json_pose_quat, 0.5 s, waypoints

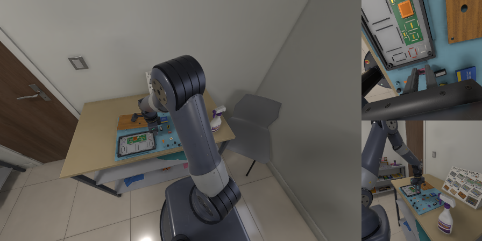R 462 178 51, 0 0 -100, 100 0 0, 18. Base. Camera 15 135 675, 61 -16 -77, -25 -97 0
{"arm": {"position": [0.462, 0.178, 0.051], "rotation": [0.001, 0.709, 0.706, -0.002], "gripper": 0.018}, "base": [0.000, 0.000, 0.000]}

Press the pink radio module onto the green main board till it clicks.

{"arm": {"position": [0.465, 0.251, 0.049], "rotation": [-0.001, 0.708, 0.706, -0.002], "gripper": 0.010}}
